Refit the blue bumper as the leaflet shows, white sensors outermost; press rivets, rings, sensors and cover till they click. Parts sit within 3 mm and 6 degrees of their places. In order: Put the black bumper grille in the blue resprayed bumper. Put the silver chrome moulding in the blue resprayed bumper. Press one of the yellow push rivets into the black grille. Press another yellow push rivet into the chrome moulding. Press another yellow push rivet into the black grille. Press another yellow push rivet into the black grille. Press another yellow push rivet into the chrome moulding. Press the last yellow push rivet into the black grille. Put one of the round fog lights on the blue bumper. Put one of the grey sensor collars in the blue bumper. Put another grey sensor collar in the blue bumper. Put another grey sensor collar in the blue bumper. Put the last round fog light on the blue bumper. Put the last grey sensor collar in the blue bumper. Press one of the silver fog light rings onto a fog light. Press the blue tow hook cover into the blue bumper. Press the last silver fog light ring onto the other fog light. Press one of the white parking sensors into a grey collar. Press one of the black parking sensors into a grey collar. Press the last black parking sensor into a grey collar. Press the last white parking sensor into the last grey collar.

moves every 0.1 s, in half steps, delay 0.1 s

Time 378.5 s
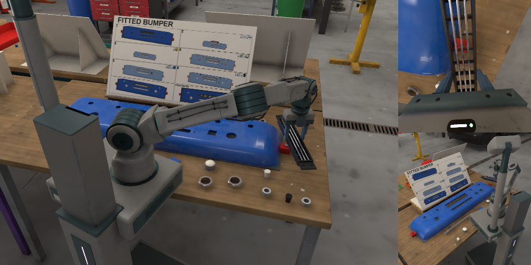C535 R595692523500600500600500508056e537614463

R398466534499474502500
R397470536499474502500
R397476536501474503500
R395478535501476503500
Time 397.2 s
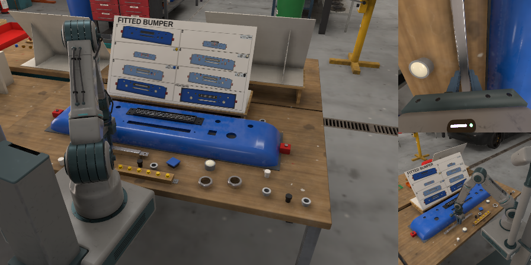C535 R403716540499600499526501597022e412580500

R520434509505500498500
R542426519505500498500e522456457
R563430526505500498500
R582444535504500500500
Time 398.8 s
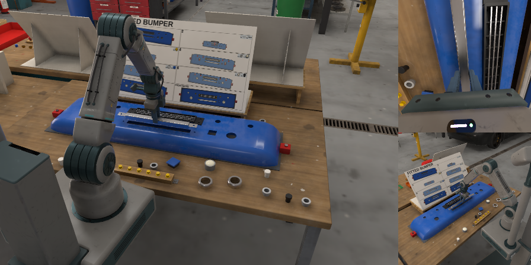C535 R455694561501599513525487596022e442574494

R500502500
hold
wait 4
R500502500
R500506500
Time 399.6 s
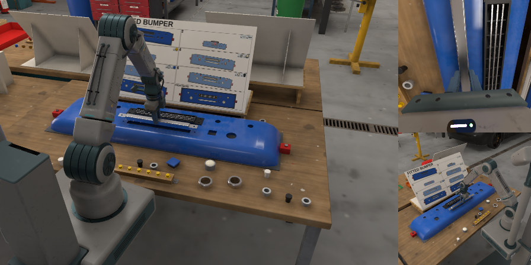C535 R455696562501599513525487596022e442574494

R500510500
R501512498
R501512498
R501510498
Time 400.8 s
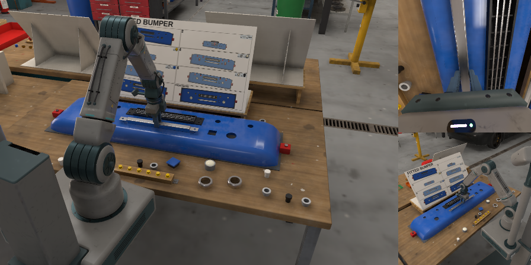C535 R456699561503599513525487596022e442576496

R500508500482500504500
R501510503487500502500
R501508503492500502500
R500508500
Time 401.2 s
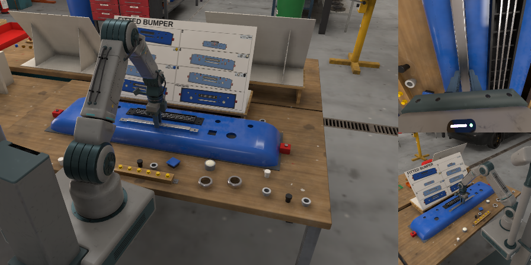C535 R456701561500600502526498597022e442580500

R500506500
R498502499
hold
hold
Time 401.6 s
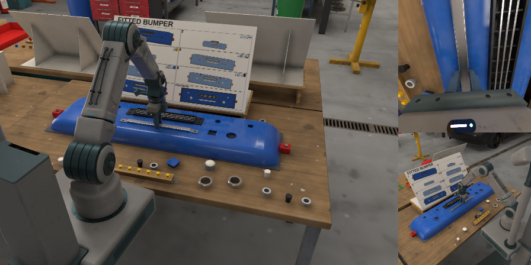C535 R456702561499600500526500597022e442581501

R500502500500500500513
hold
hold
hold
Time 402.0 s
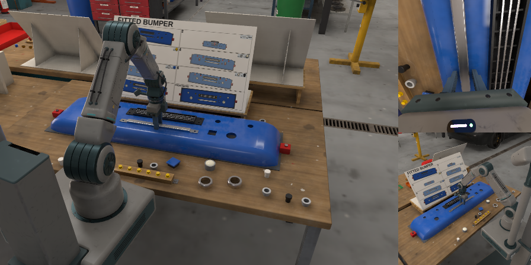C535 R456702561499600500526500597035e442581501

R500498500
R500488500
R498478495
R494476478
R489480455
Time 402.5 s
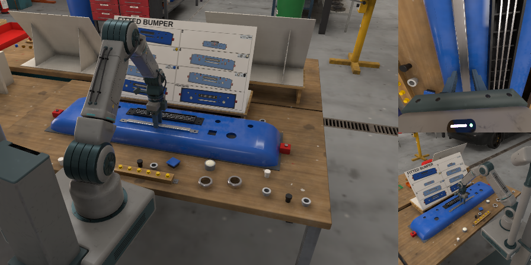C535 R456699560499600500526500597035e442580500

R483490428
R480498409
R477504398
R477508395
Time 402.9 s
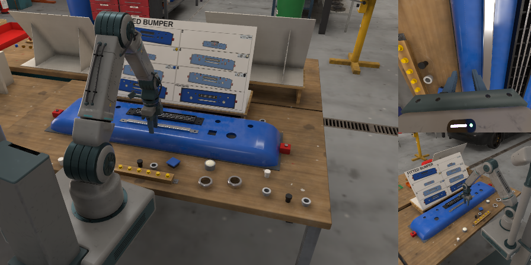C535 R452698545499600501525500597035e440572492

R476512392
R476512392498500499500
R477514395
R476514399
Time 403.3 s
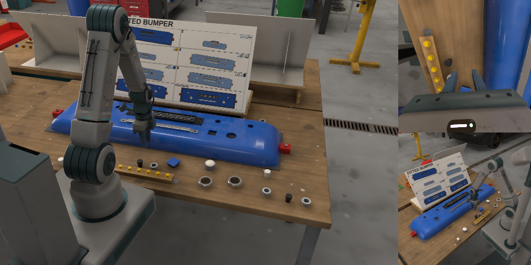C535 R447700522500600500525500597035e438565483

R479514410
R482512421
R487512438
R491510456
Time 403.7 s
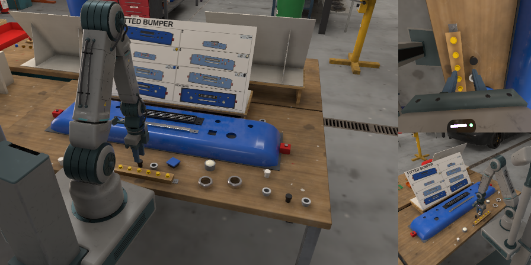C535 R443703504500600500525500597035e437561478

R495512476
R498512492
R500508500
hold
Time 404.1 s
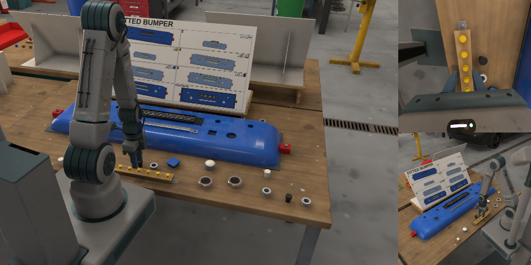C535 R442706500500600500525500597035e437562478

R500502500
hold
R500500500
hold
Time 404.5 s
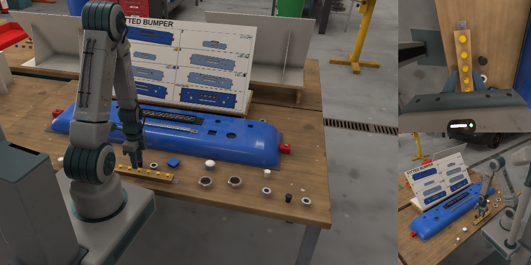C535 R442706500500600500525500597035e437562479

hold
R500502500500500500491
R500508500
R500516500
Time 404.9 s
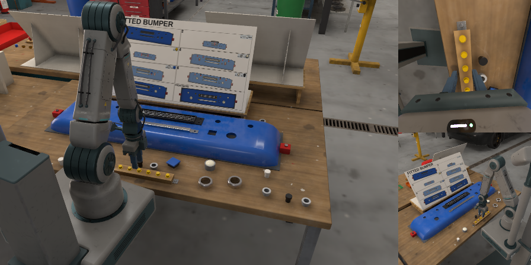C535 R442706500500600500525500597026e437562479

R501528503
R502536504
R501532503
R500522500
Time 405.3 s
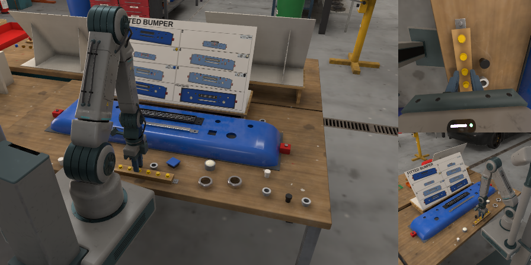C535 R442712500500600500525500597026e438566485

R500510500
hold
hold
hold
R501500498500500500474
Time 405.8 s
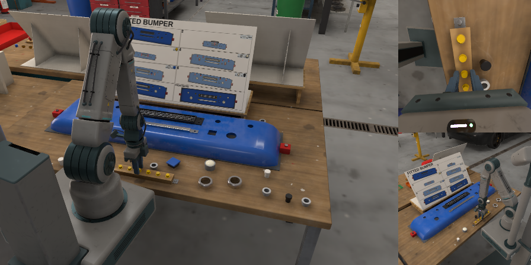C535 R442714501500600500525500597026e439569488

hold
R500500500
hold
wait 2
R500488500
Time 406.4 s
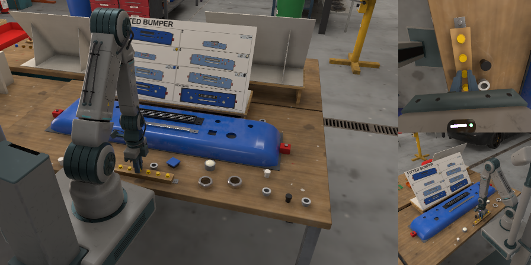C535 R442714500500600500525500597012e439569488

R500476500
R498464508
R495458520
R488458546
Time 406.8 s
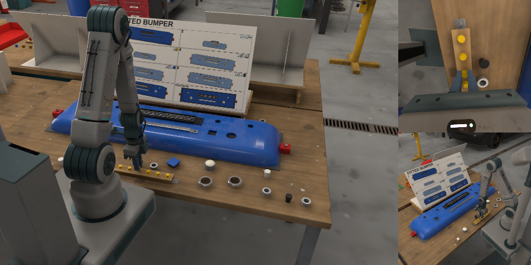C535 R442710501500600500525500597012e438565484

R481462570e473488487
R476466592e470500504
R472470602e474506513
R474472603e481512521
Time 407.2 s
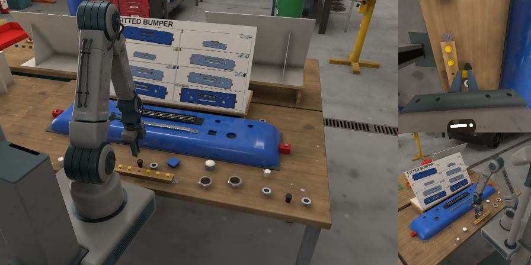C535 R438702514500600500525500597012e433562480

R474474603e483516527
R473476604502500501500e484520532
R472478606e485526535
R475480605e486530538
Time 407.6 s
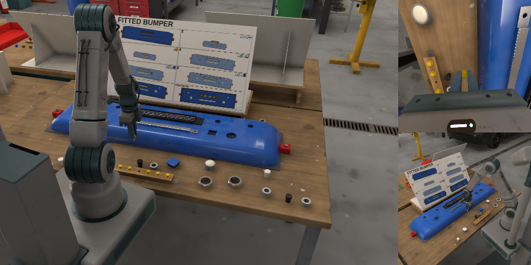C535 R433696536500600500525500597012e429566486

R473480604
R472482606
R472484606
R475488605
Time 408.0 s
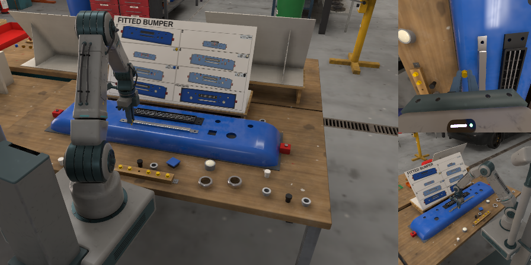C535 R427692558500600500525500597012e426573495

R474492603
R475498594
R478504579
R485514558
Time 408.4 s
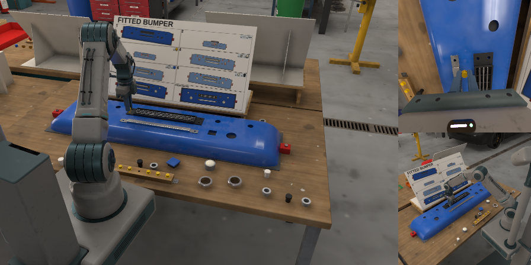C535 R422690580500600500526500597012e423585505

R491520541
R494522522
R499516506
R500508500
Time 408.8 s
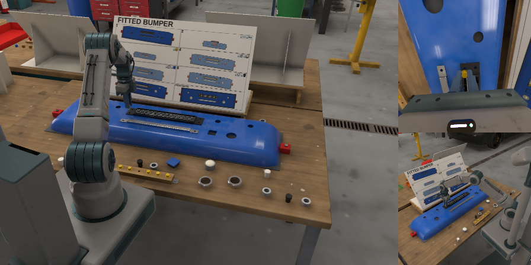C535 R420693589499600500526500597012e422594512

hold
R500502500
hold
hold
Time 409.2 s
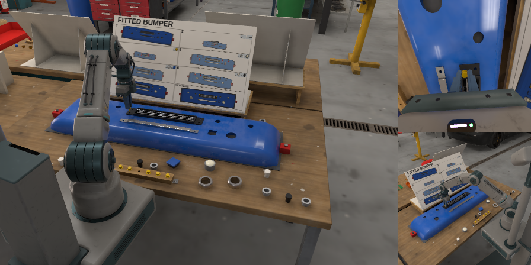C535 R420694589499600500526500597012e422594512

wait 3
R501502498
R501506498
R501510498
R500512500
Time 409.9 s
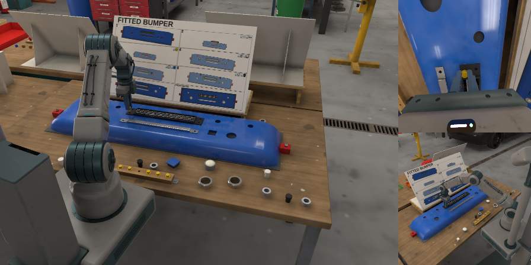C535 R420695589499600500526500597012e422594512

R500512500
R500512500
R500512500
R500512500
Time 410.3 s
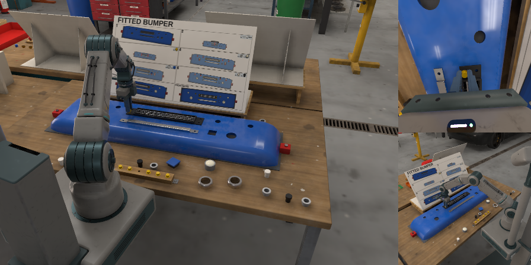C535 R420698589499600500526500597012e422596513

R500512500
R500512500
R500512500
R500514500
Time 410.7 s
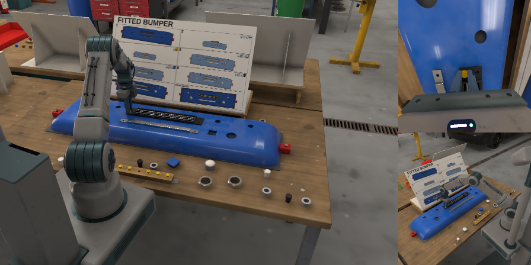C535 R420700589499600500526500597012e422597513

R500518500
R500524500
R501528498
R501502503
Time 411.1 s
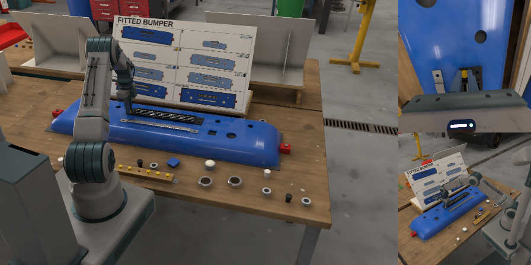C535 R420700589499600501526499597012e422597514

R502500501
hold
hold
hold
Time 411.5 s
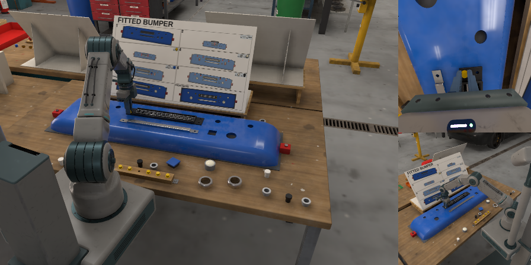C535 R420700589499600500526500597012e422597514

hold
R502500501500500500510
R503500499500500500507
hold
R500500500
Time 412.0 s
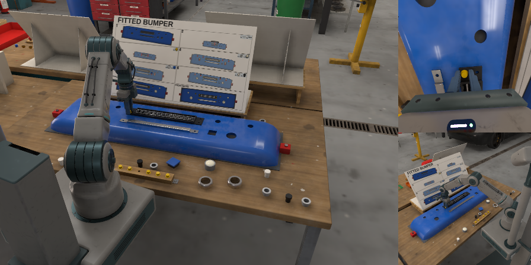C535 R420701589499600500526500597019e423597514

hold
R498492499
R499482497
R502476480
R507480458
